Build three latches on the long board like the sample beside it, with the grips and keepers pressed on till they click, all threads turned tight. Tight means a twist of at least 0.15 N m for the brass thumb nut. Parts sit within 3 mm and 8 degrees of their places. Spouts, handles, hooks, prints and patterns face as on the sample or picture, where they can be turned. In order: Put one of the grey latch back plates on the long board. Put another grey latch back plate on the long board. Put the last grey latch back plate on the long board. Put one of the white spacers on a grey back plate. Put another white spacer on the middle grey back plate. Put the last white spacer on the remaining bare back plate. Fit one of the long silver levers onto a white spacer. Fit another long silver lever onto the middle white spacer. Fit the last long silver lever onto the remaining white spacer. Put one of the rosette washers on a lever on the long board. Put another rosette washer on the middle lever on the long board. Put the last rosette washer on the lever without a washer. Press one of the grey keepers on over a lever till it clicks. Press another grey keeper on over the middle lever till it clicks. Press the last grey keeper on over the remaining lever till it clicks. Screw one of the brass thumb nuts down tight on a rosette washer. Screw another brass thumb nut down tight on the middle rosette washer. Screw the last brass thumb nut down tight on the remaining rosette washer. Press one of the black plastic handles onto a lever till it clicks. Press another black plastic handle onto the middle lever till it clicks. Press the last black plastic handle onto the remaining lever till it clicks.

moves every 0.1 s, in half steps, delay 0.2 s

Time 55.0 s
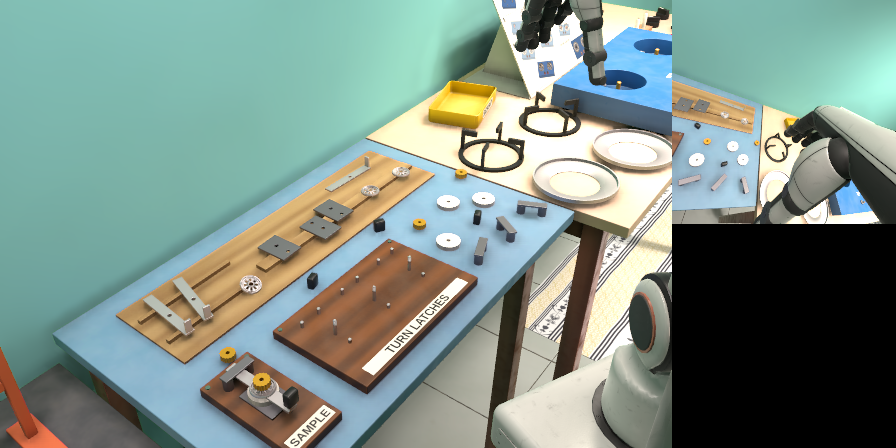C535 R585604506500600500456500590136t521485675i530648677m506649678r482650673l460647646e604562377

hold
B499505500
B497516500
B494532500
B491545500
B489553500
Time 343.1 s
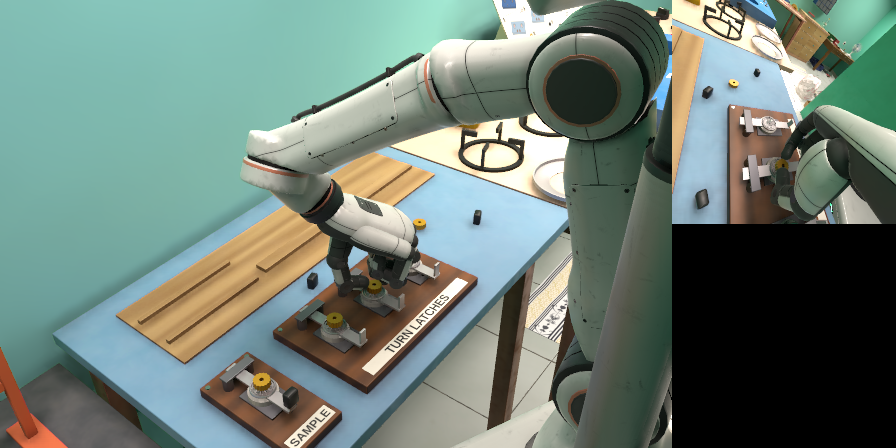C535 R511674452500600500597500523006t523547655i527584657m509564589r486561579l469559572e558561391

R500500502
hold
hold
R502500500500500500500
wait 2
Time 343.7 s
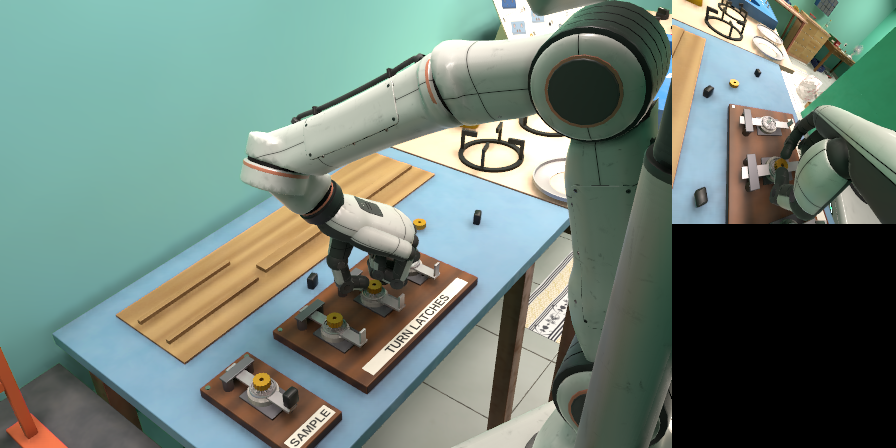C535 R511674452500600500597500526006t524547655i528584657m509564589r486561579l469559572e558561391

Rt510525486
Rt509522489i501483491
R500498502t504509496i500493497
R501498504t500499500i501500500
Ri500501500
Rt500498500i500502500
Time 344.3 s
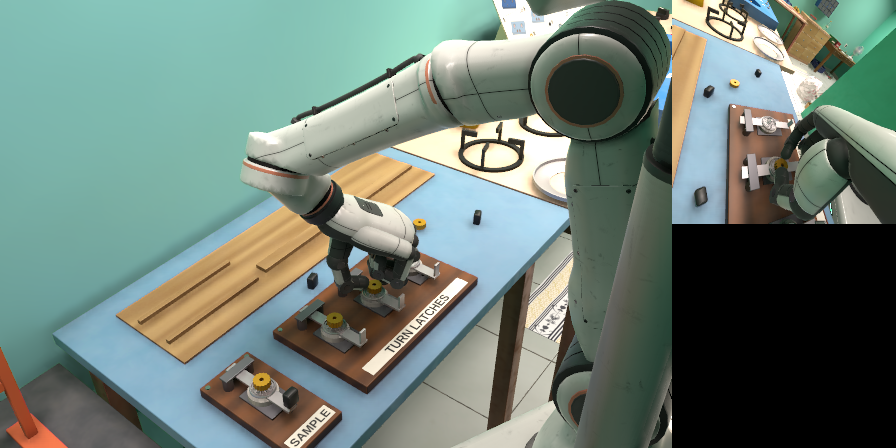C535 R511673452500600500597500526006t524547655i527584657m509564589r486561579l469559572e558561391

Rt500497500i500503500
Rt500494500i499507500m500498506r500498505l501498504
Rt500496500i498505500m500499508l500498504
Rt500498499i497503499m500500508r500498509l501497508
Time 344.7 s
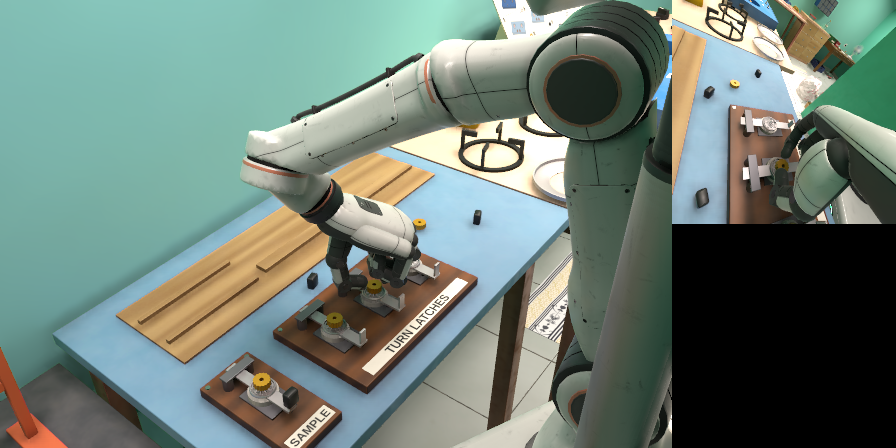C535 R510673452500600500597500526010t524544655i528587657m509564590r486561580l469559572e558561391

Rt500500499m500500508r500498507l500499505
Rm500499507r500500505l500500504
Rm500499505r500500503l501500502
Rr500500503l501500502
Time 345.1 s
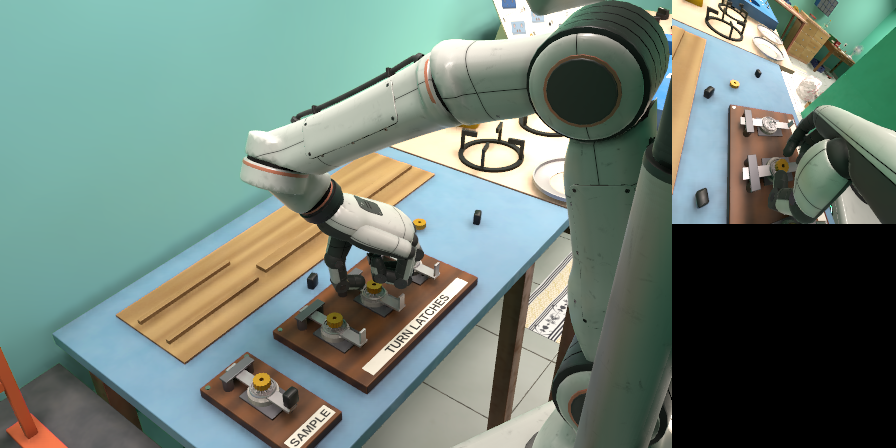C535 R511673452500600500597500526014t524541654i525591656m509562601r486558590l469556580e558561391

Rm500500502l501500502
R502498500r500499502l500500502
R502490500
R502478502t500498500i500502500l500499501
R512472526500496502500i499502500
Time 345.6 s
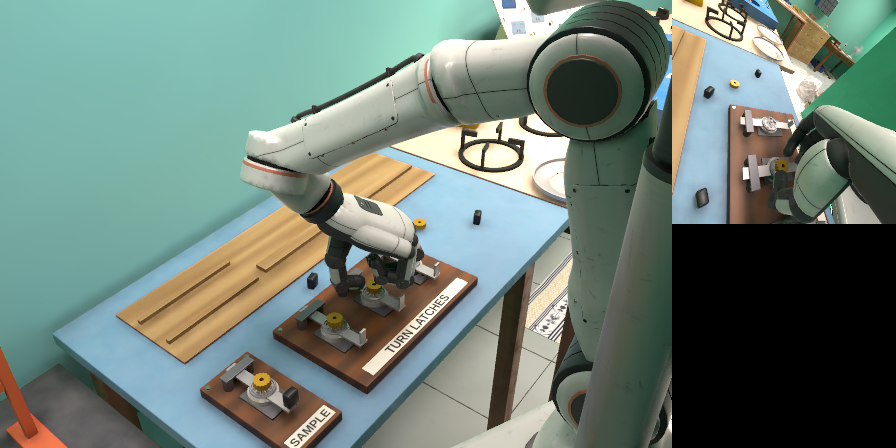C535 R511673452500600500597500526014t524541654i525591656m509562605r486558593l470556583e558561391

R527470557500492500500
R537476582500490500500l501500500
R541484593500488500500
R544494597502488500500
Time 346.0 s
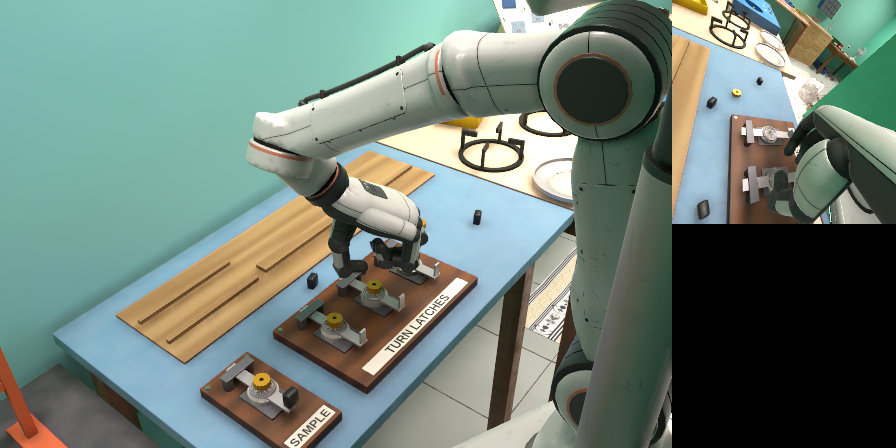C535 R513668458500600500596501529016t524540654i524593656m509562606r486557594l469555584e560561390

R543498599502488500500
R542502597502488500500
R543508599504486499500
R542518595504488499500
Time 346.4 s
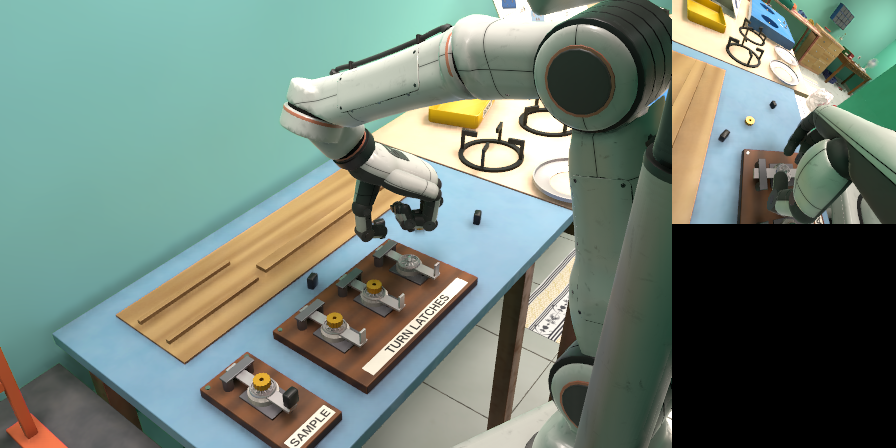C535 R521666478499600498593501537017t524539654i524593656m509562606r486557594l470555584e561561395

R539530592504488499500
R532542569504490499500
R523550548504492499500
R512544524
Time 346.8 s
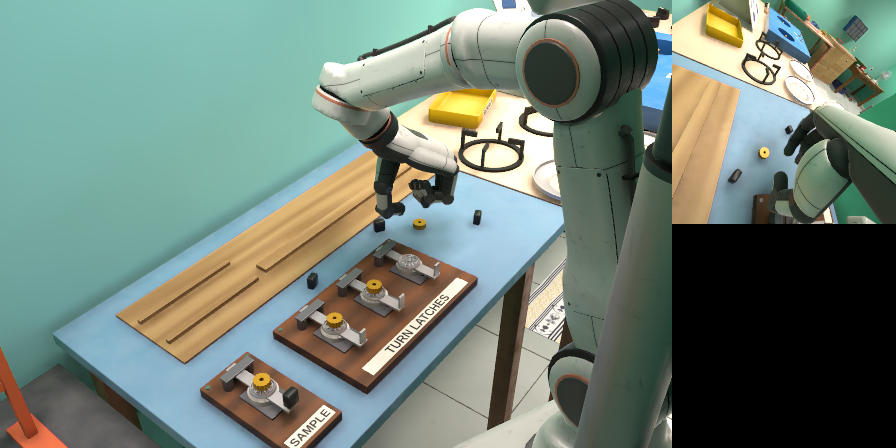C535 R530670499499600498589501545017t524539654i524593656m509562606r486557594l470555584e559563403

R504532509504498501500
R500516502
R502504498502498500500
hold
